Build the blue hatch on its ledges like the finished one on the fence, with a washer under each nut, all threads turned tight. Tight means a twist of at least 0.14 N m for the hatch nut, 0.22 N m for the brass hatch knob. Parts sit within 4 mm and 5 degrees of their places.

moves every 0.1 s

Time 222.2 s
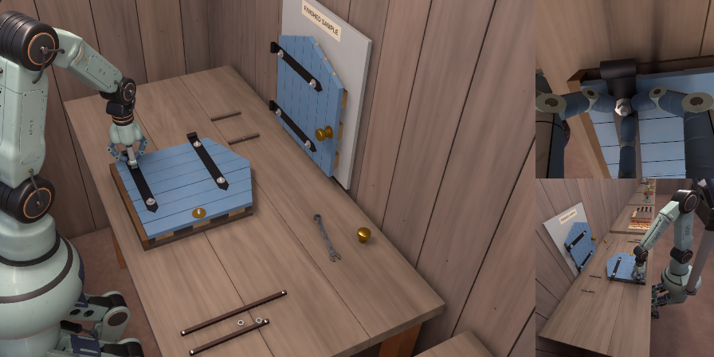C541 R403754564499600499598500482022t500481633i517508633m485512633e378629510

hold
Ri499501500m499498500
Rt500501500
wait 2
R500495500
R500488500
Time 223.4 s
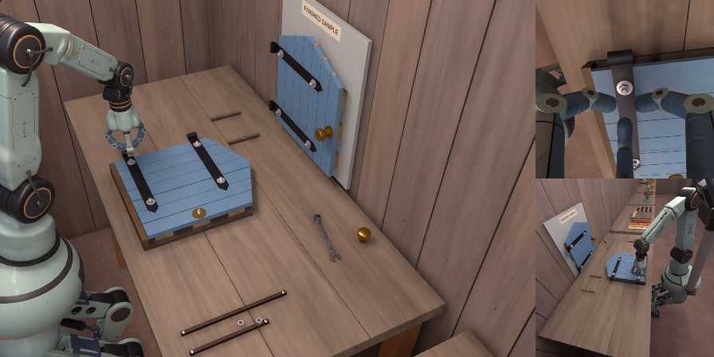C541 R403742564500600499598500482022t500481633i517510633m483510633e373627502

hold
hold
hold
B501498500
B502494500
B504489500
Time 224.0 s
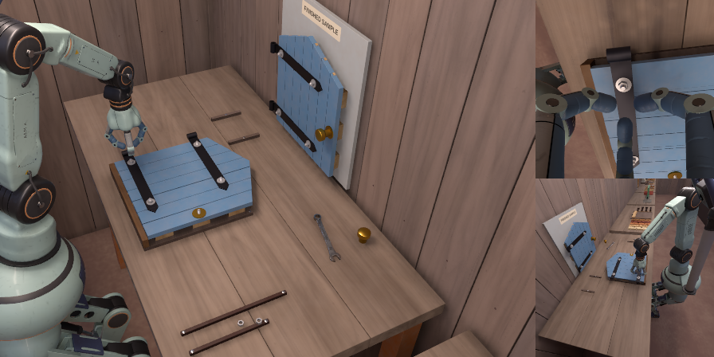C541 R404741564500600499598500482022t500481633i517510633m483510633e374627501

B505484500
B506480500
B507477500
B508474500
B509470500
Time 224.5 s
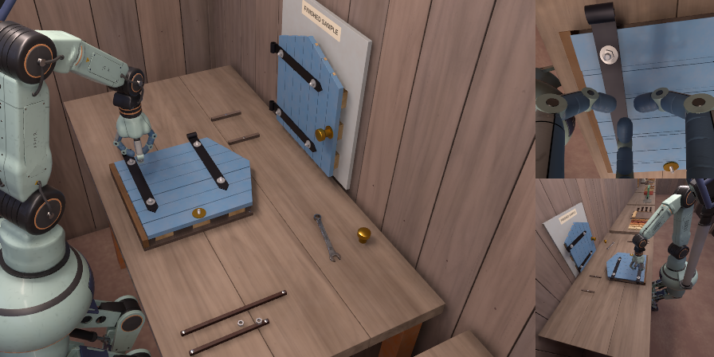C541 R414741554500600499598500482022t500481633i517510633m483510633e382627493

B510467500
B511466500
B511464500
B511464500
B511464500
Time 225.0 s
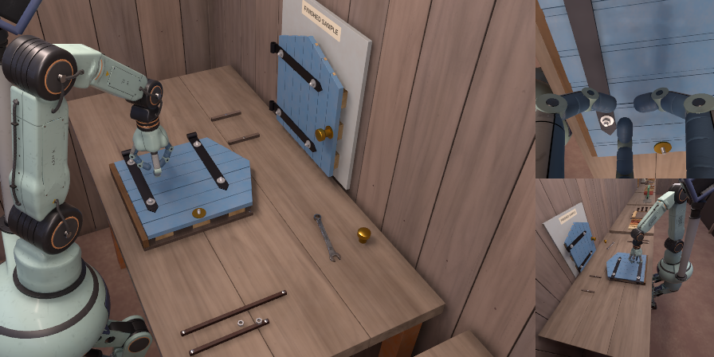C541 R428741539499600499598500482022t500481633i517510633m483510633e396627478

B511464500
B511464500
B511465500
B510467500
B510469500
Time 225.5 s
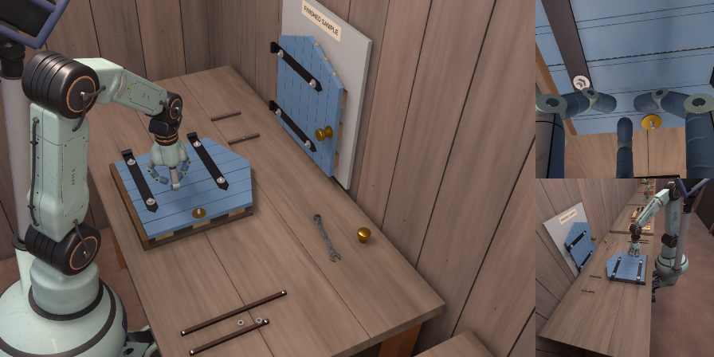C541 R442741524499600499598500482022t500481633i517510633m483510633e410627463

B509473500
B507476500
B506480500
B505484500
B504488500
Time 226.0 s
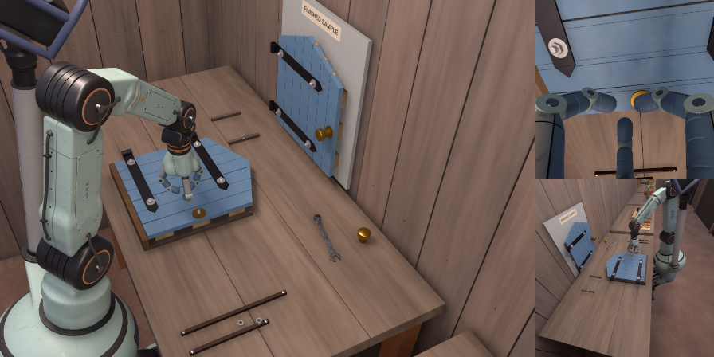C541 R450741515499600499598500482022t500481633i517510633m483510633e419627454

B502493500
hold
hold
hold
hold
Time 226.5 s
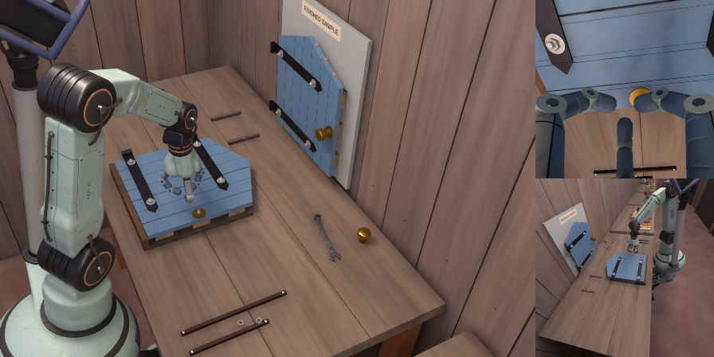C541 R451741515499600499598500482022t500481633i517510633m483510633e421627452

hold
R503501494t500498500i501500500m499500500
R507502487
R514503476500499500500
R521504467500498500500
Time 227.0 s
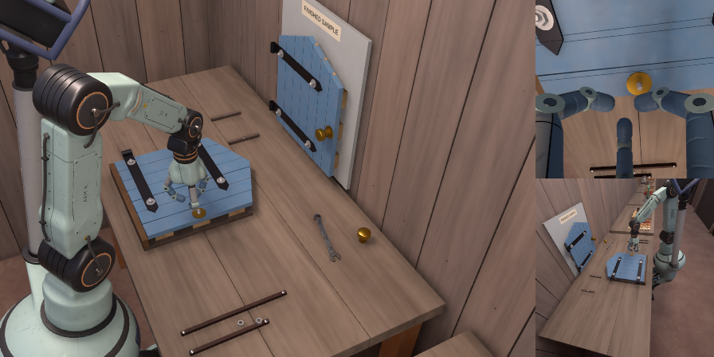C541 R455742507499600499599501483024t500479633i518510633m483510633e419627450

R525506459500498500500
R527506454500497500500
R528506452
R528507452499498499500
R528507452499497499500
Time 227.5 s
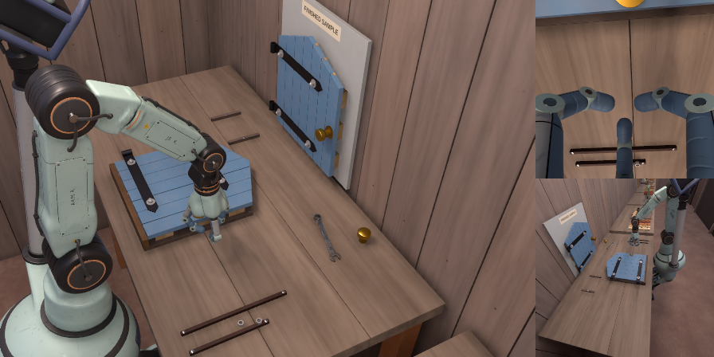C541 R470746482499600501599501488025t500479633i518510633m482510633e416626447

R529507452499497499500
R528507453499498499500
R528507452499498499500
R528506452499498500500
R528506453499497500500
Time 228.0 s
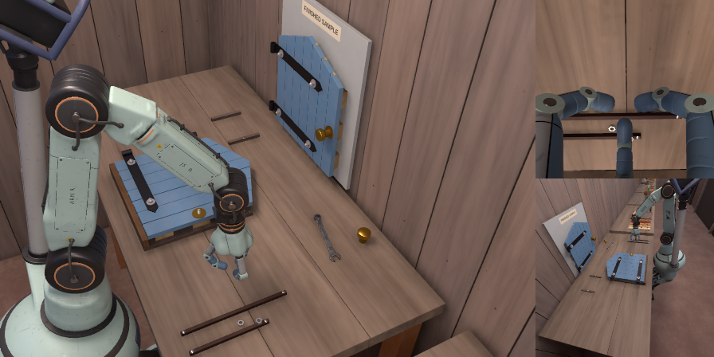C541 R484749459499600501600501492025t500479633i518510633m482510633e422627450

R529507452
R528508453498498499500
R525508457499498499500
R522509464499498500500
R514511477
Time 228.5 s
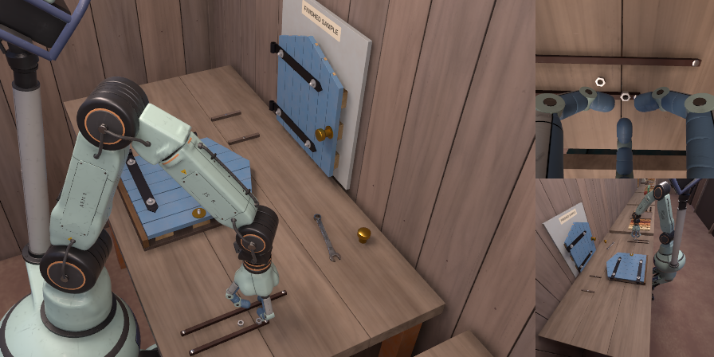C541 R499754434499600501600501496025t500479633i518510633m482510633e437631447

R506512490
R501508498
hold
hold
hold
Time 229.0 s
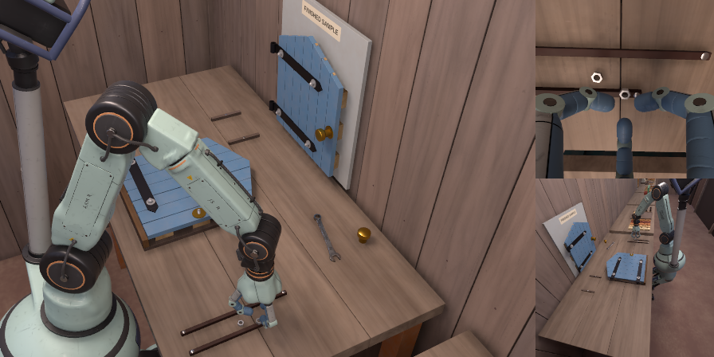C541 R500756433499600500600501496025t500479633i518510633m482510633e441633446

R500505500500501500500
R500511500500503500500
R500515501500504500500
R500515501500503500500
R500514500
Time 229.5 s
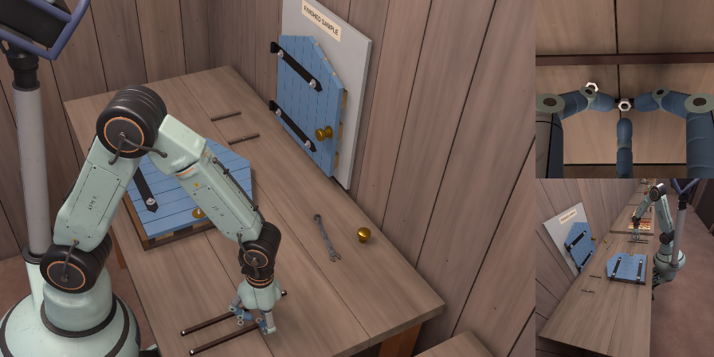C541 R500763433499600500600501491025t500479633i518510633m482510633e445635445

R500510500500501499500
R500505500
hold
hold
R500500500t500506500i495497500m505498500
hold
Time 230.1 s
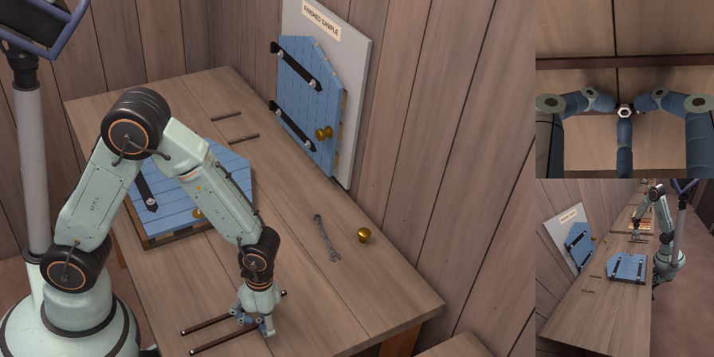C541 R500765433500600500600500490020t500482633i516509633m484509633e447635445

Rm505498500
Rt500505500i495497500m505497500
Rt500504500i495497500m504497500
Rt500504500i495497500m504497500
Rt500501498i498499498m502498498
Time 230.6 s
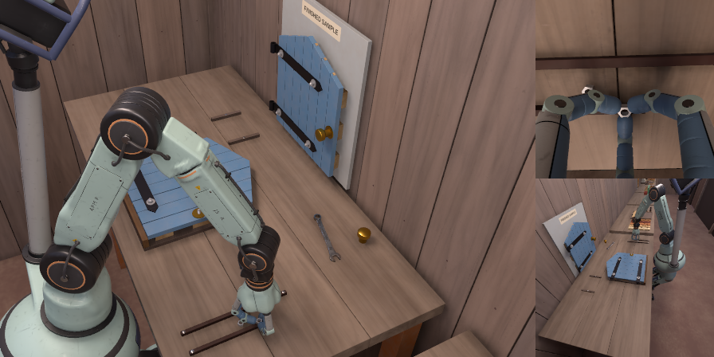C541 R500765433500600500600500490010t500487634i511506634m488507634e446635445

Rt500503497i495498496m505497496
Rt500504496i495498495m506496495
R500496500t500504497m505497496
R500490500
R500482500t500503498i495499497
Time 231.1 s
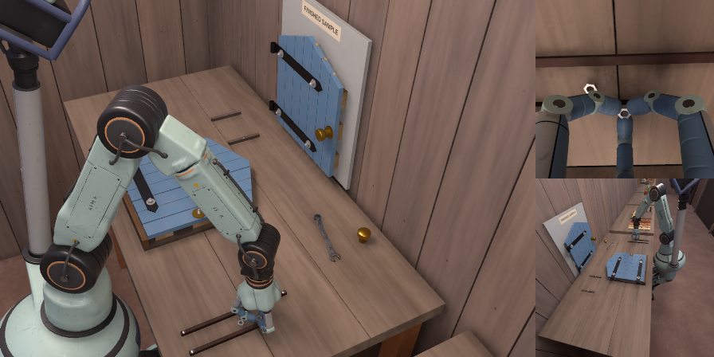C541 R500762433500600500600500490009t500487632i510506632m489507632e445635445

R499477503
R496476516
R493476532
R489483544t500501499i498499498m503498498
R488491551t500502499
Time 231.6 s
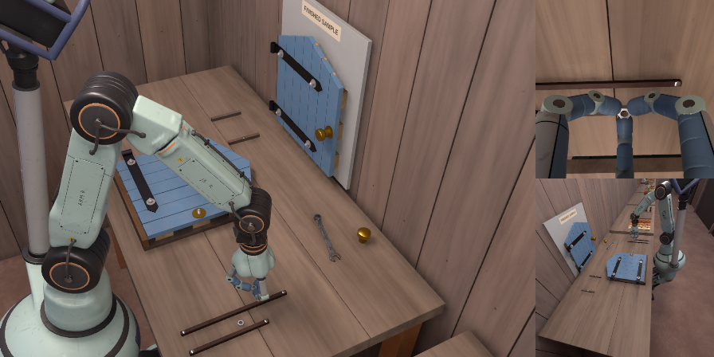C541 R496751448500600500600500490009t500487632i511506632m489507632e433630449

R487494553i497498498m504497498
R487494554i496498498
R487494554t500503498m504497497
R487495554
R487495554
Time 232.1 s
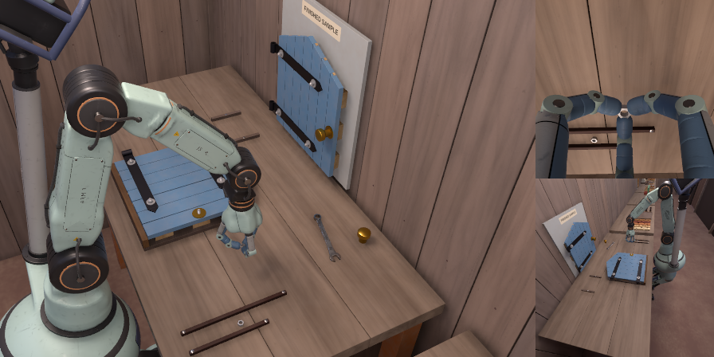C541 R489747477500600499600500491009t500487632i511506632m489506632e428629452

R486495554
R486494554
R487495554
R487495554
R487495554
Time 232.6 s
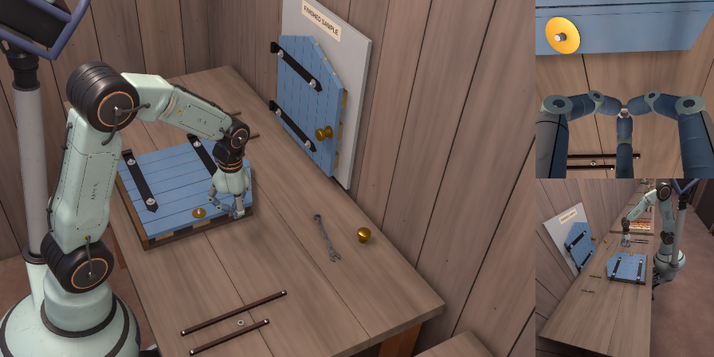C541 R481744506500600499600500490009t500487632i511506632m489506632e430630458

R487495554
R487495555
R487495554
R488495553
R488499548
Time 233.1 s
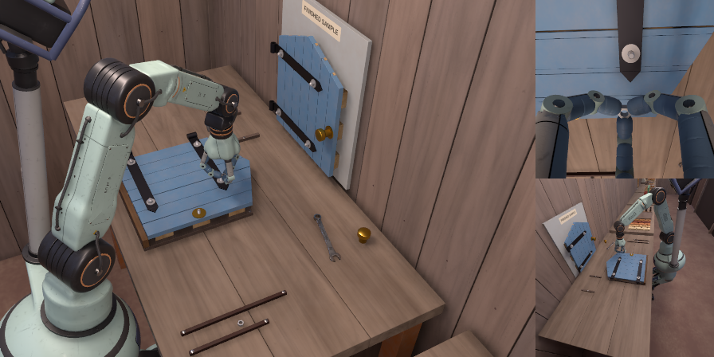C541 R474741536500600499600500491009t500487632i511506632m489506632e434635471

R490503540
R494508525
R498511510t500502499i497498498m504498498
R500508502m503499498
R500503500
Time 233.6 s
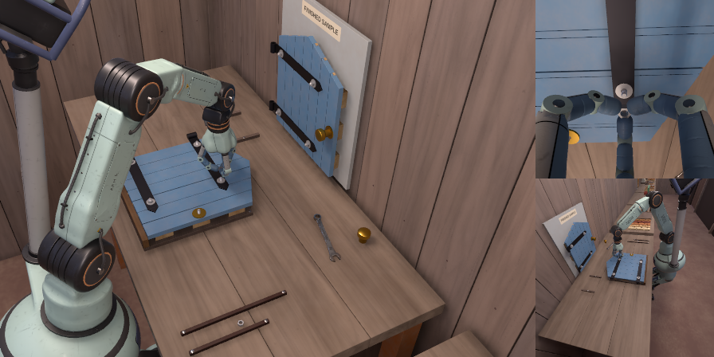C541 R472745545500600499600500491009t500487632i511505632m489506632e436639479

Ri497499499
Rm503498498
hold
hold
R500500499
hold
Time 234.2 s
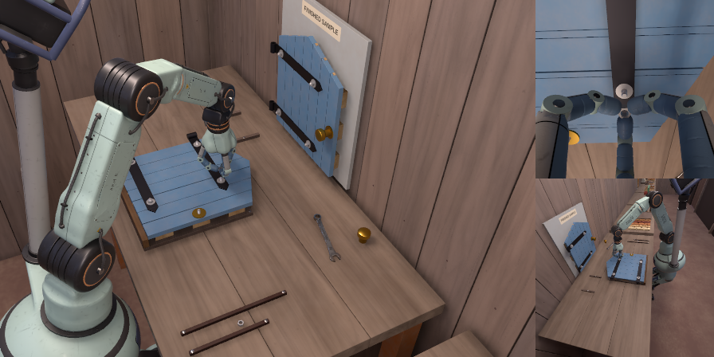C541 R472745545500600499600500491009t500487632i511506633m489507632e436639479

hold
hold
R500505500
R499510500
R500513500
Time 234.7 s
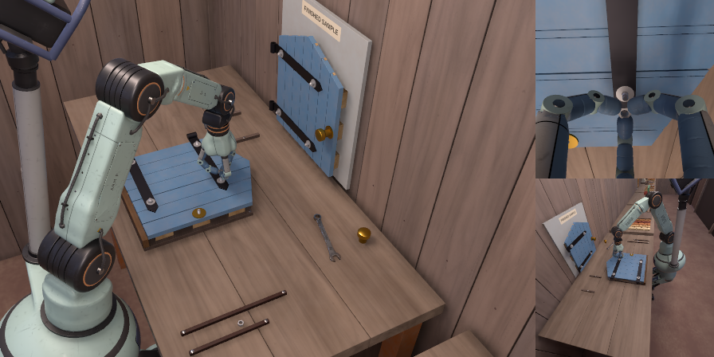C541 R472748544500600499600500491009t500487632i511506633m489507632e437640480

R500514500500501500500
R500512500
R500508500
R500506500
R500505500t500501499i498499498m502498499
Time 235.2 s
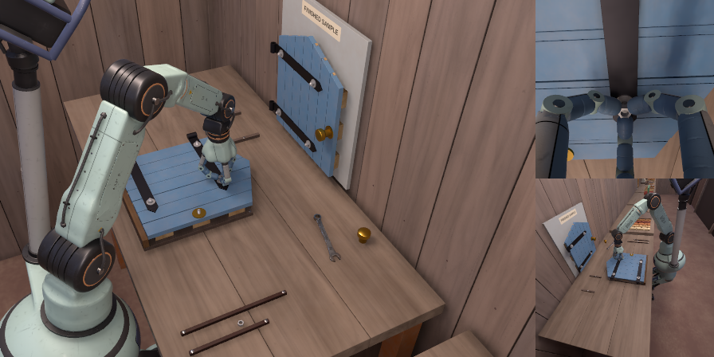C541 R472753545500600499599500490009t500487632i511506633m489507632e438641482

Rt500501500i499500500m501499500
R500501500t500499500i501500500m499501500
Rt500497500i503502500m497502500
Rt500494500i504503500m495503500
Rt500494500i505504500m495503500
Rt500497500i503502500m497501500
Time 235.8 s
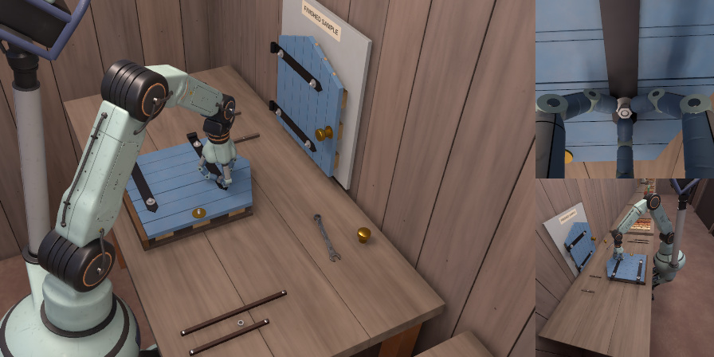C541 R472754545500600499599500490019t500482632i515508633m485509632e438642482

hold
hold
hold
R508498490
R513497484
R506498496
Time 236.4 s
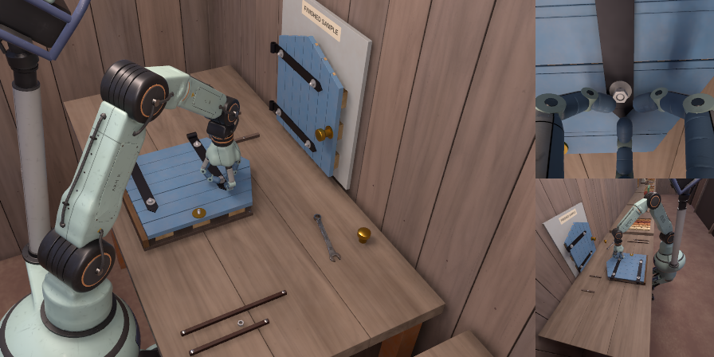C541 R475753541500600500599500490022t500481633i516509633m484509632e439641480

R498499513
R501500520
R508500522500501500500
R504501516
R494501509
